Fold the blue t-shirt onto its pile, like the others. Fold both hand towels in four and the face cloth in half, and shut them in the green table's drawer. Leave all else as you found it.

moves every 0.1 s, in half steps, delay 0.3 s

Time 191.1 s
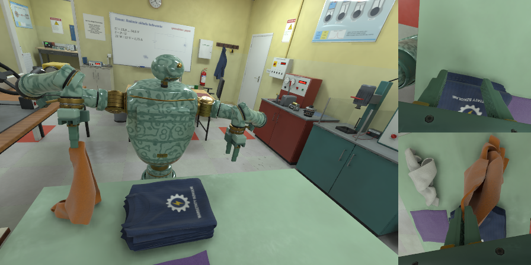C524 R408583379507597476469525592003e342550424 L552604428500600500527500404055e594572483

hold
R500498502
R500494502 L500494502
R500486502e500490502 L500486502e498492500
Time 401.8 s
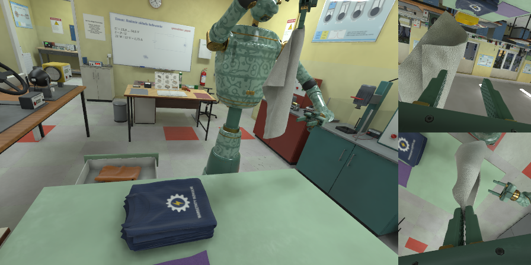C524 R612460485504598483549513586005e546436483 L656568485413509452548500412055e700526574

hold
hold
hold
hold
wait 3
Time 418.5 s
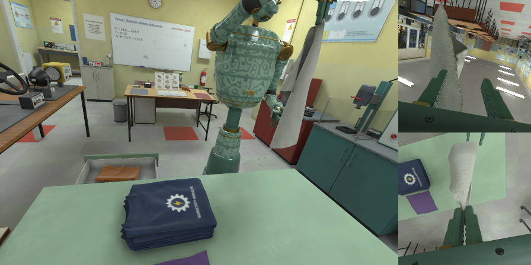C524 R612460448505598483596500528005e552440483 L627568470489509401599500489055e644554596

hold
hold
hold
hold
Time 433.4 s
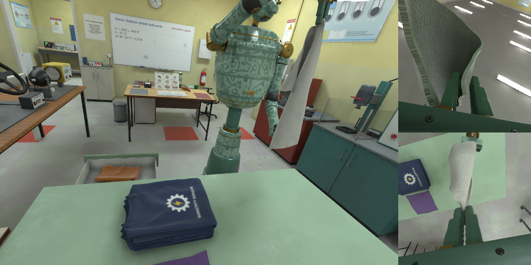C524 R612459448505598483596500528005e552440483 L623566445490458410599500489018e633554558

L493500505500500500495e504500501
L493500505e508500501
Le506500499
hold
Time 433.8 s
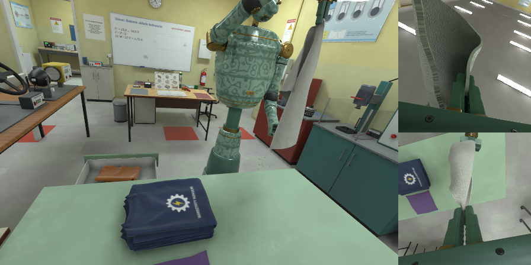C524 R612459448505598483596500528005e552440483 L621566445490458410599500489004e632554558

hold
hold
hold
hold
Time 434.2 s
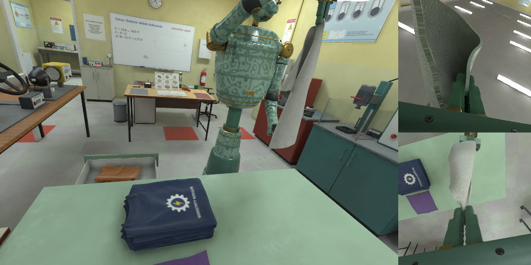C524 R612459448505598483596500528005e552440483 L620566445490458410599500489004e634554558

hold
hold
hold
hold
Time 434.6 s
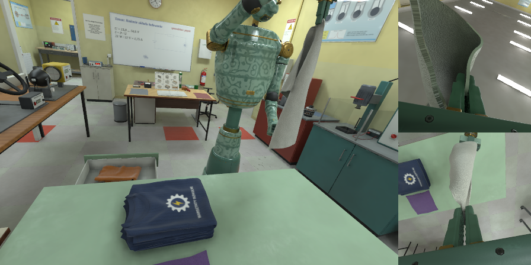C524 R612459448505598483596500528005e552440483 L620566445490458410599500489004e634554558

hold
hold
hold
hold
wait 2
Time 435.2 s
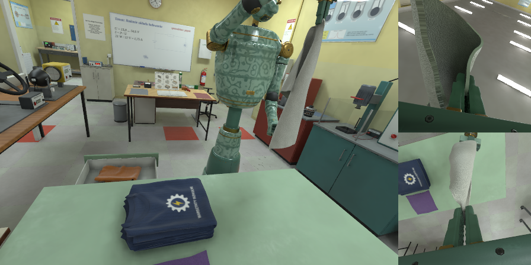C524 R612459448505598483596500528005e552440483 L620566445490458410599500489004e634554558

hold
hold
hold
hold
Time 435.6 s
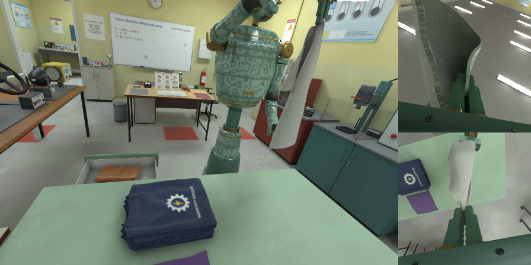C524 R612459448505598483596500528005e552440483 L620566445490458410599500489004e634554558

hold
R496500501500494500500 L513496506502506498500
R491502503498488500500 L526492513507512495500
R487504502498482498500 L541486521514520492500
R483506503498476498500 L550482527517526493500
R479510503498472498500 L556478530520528491500
R477512504498472498500 L553476531518528489500
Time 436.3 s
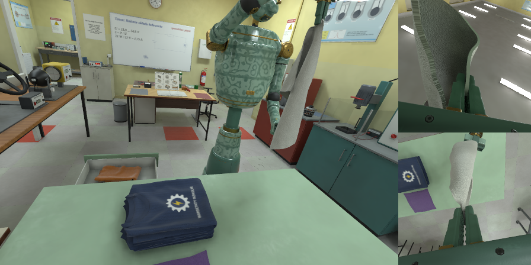C524 R611460448506598483594500533005e550441482 L624565447484462409599498483004e638555561

R477512504498472498500 L550472531518528491500
R477512504498472498500 L546470530520530491500
R475514506500472498500 L544468530520530491500
R475514506500472498500 L542468529518530489500
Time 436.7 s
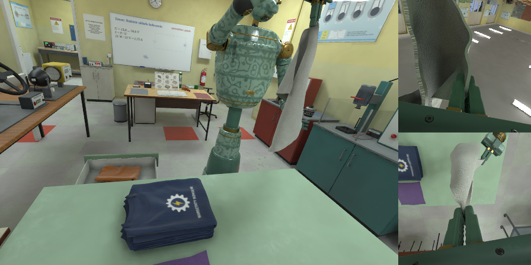C524 R607462449511598483586499551005e542444477 L635561453464477410593496464004e661553571

R475514506498472498500 L537466531518530489500
R472514507498472498500 L533464530518530491500
R472516507498472498500 L527462531518530491500
R472518507498472498500 L523460530518528489500
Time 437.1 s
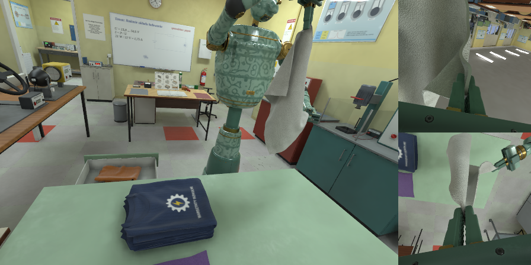C524 R601466450516598485573498568005e534448473 L644555460445493417583496445004e687539573

R470518507497474493500 L521460530517524483500
R470516507496474489500 L519460530517518474500
R470518507492474486500 L517458529515514470500
R470520509492474486500 L517454529514512468500
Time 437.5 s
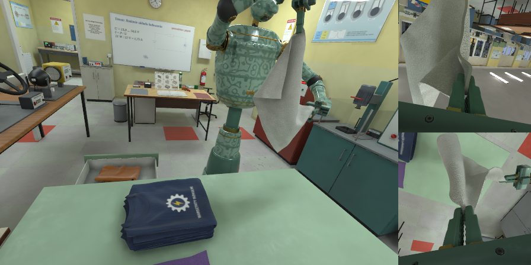C524 R596469451521597487558498582005e525453470 L650547466430508429571499430004e704519571

R470522511492476486500 L518452527514512468500
R470522511492476486500 L520450528514512468500
R469524513492474486500 L520446528514512468500
R467526513492474486500 L518444527514512468500
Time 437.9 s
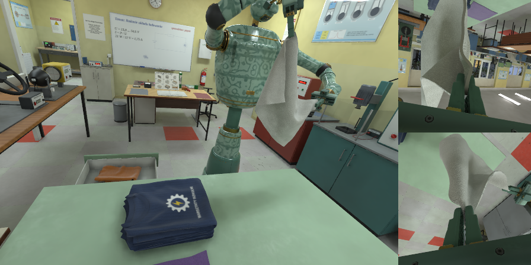C524 R590474453533594487541498591005e515462468 L654539473428531437564493423004e712499572

R465528514492476486500 L516440527514512468500
R465528514492476486500 L516438527514512468500
R465528514492474488500 L516436527516510466500
R465530516492474488500 L516434525516510466500
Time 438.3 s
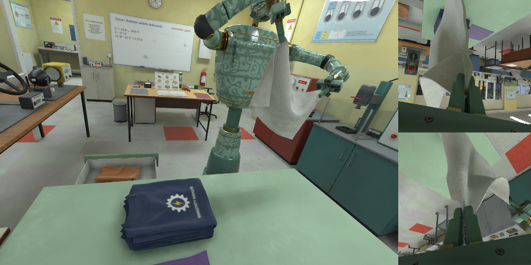C524 R583479455545589488524501597005e504473468 L659527479433552447556488418004e715486576

R462532518494474487500 L514430525514510468500
R460532518494474487500 L512426526514512468500
R460532518492474486500 L510422526516512468500
R462532518492476486500 L508424526516512468500
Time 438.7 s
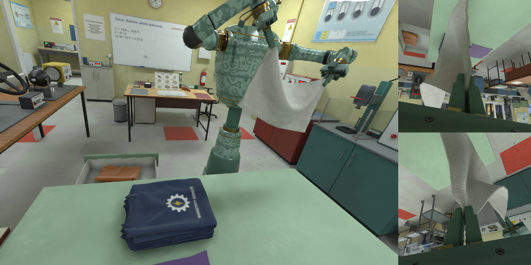C524 R576485459555583492506506600005e493483471 L662514485445571457547485413003e716479577

R469528515494480489500 L506436521513510474500
R476520512495486491500 L504452515507508481500
R488510508 L501472506504504489500
R497502504500498500500 L500488502
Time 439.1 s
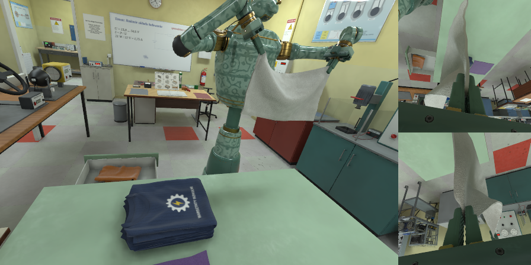C524 R568492462563577498488512599005e481494479 L664499490459586468537484409003e715472572

hold
R500500500
hold
hold
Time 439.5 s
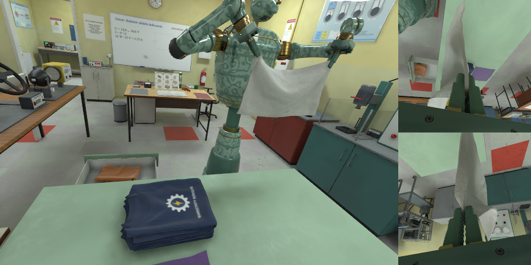C524 R566494464566576500484514598005e476497482 L664494492465589472534484407003e714469568

hold
hold
hold
hold
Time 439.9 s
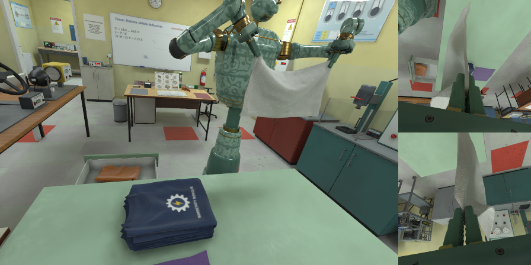C524 R566494464565576500484513598005e476497482 L664494491465589472534484407003e714469568

hold
hold
hold
hold
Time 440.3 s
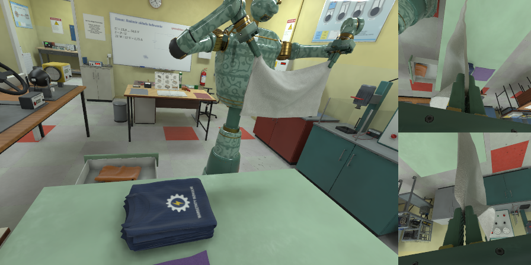C524 R566494463565576500484513598005e476497482 L664494491465589472534484407003e714469568

hold
hold
hold
hold
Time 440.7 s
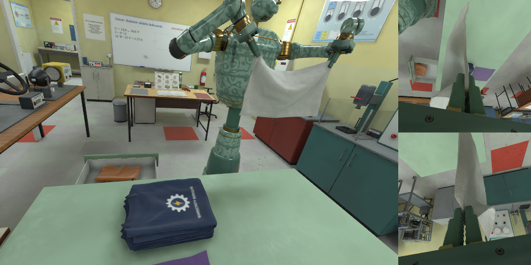C524 R566494463565576500484513598005e476497482 L664494491465589472534484407003e714469568

hold
hold
hold
hold
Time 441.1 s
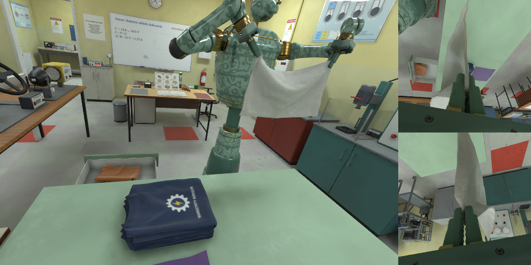C524 R566494463565576500484513598005e476497482 L664494491465589472534484407003e714469568

hold
hold
hold
hold
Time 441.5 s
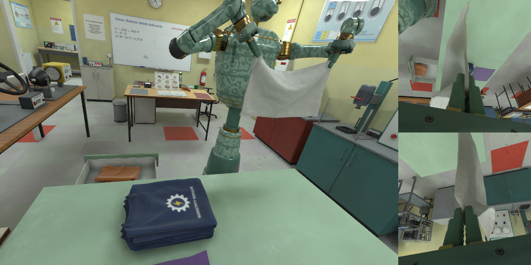C524 R566494463565576500484513598005e476497482 L664494491465589472534484407003e714469568

hold
hold
hold
hold
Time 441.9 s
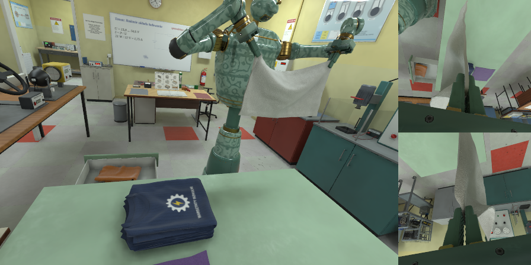C524 R566494463565576500484513598005e476497482 L664494491465589472534484407003e714469568

hold
hold
hold
hold
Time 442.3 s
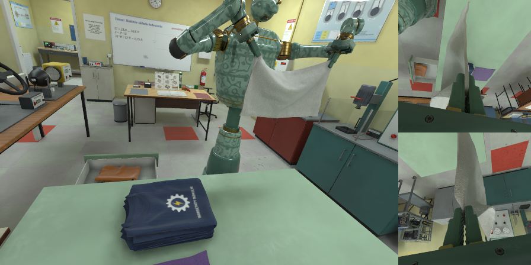C524 R566494463565576500484513598005e476497482 L664494491465589472534484407003e714469568

hold
hold
R500498500 L506500503
R500496500 L511500504
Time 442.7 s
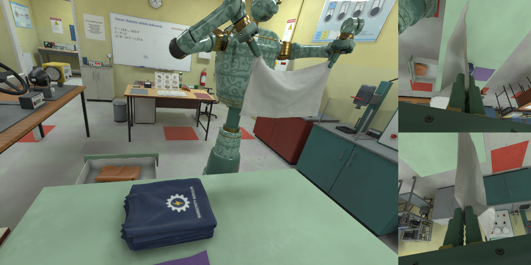C524 R566494463565576500484513598005e476497482 L664494491465589472534484407003e714469568

R498492502 L517498507
R498492502 L521498508
R498492500 L523498508
R498492500 L523500508
R498492500 L519500505
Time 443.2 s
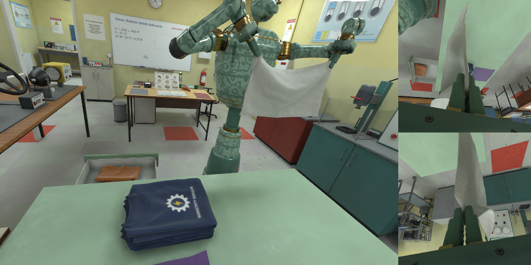C524 R566494463565576500484513598005e476496482 L667494492465589472534484407003e715469570

R498494502 L513500504
L508500503
hold
R500498500
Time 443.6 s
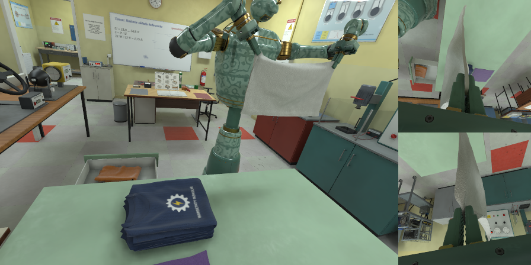C524 R565492463565576500484513598005e476495482 L671494493464589472534484407003e715470573

L500498500
hold
R498502500 L500500500
R498506502e496502501 L500506502e500506498
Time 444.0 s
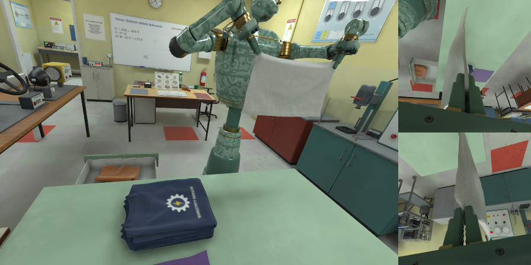C524 R565492463565576500484513598005e476495482 L672495494464589472534484407003e715470573

R498512502e496508501 L500514502e500516498
R500520502e498518500 L500520502e501528496
R500528500e498524500 L500526500e501534494
R500534500e498532500 L500534500e501540494
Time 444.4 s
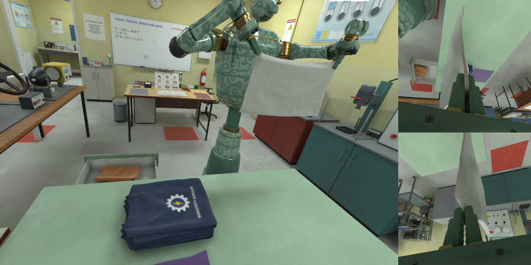C524 R565492463565576500484513598005e476495482 L672495493465589472534484407003e715471573

R500540500e496536501 L500540500e501544496
R500546502e495540503 L500546502e500548498
R498544502e495538503 L500546502e500546500
R498538500e496536501 L502540502e500542498
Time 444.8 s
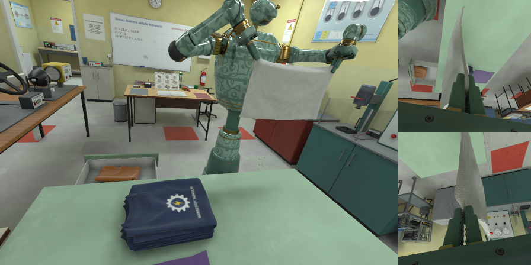C524 R565498463565576500484513598005e476501482 L672501493465589472534484407003e715478572

R498538500e498536500 L502536502e501540496
R500534500e498534498 L500534500e501538496
R500538500e498538498 L500540500e501542496
R498542500e498542498 L500542500e501546496
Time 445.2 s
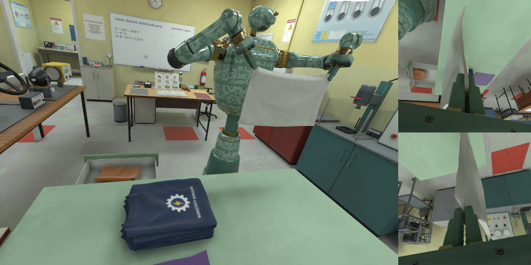C524 R565508463565576500484513598005e475509483 L672510494465589472534484407003e715487572

R498544502500498500500e498544498 L500544502e501548496
R500546502e498544498 L500546502e501550496
R500548500e498546498 L500548500e501552496
R500546500e498546498 L500546500502500500500e501550494
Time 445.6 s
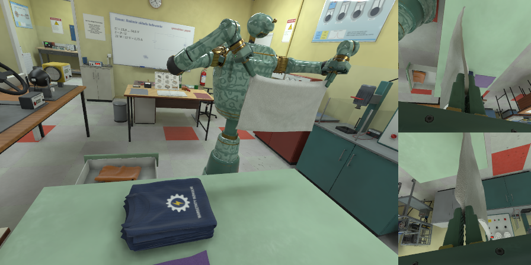C524 R565516463565576500484513598005e474517482 L672519493465589472534484407003e716497572

R500542500e501544496 L500542500e501548494
R498542502e498542498 L500542500e503546496
R498542502e498542498 L500542502e502546498
R498540500e499540496 L500540502e502546498
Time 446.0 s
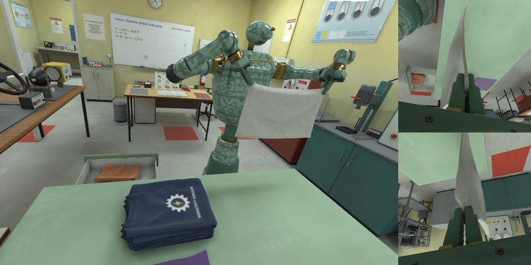C524 R566526463566575501483513598005e474527482 L672529493464589472534485407003e716507571

R500544500e499542496 L500544500e503548496
R500548500e499546496 L500546500e503550496
R500548500e499546496 L500548500e502550498
R498542500e499544494 L500544502e503550496
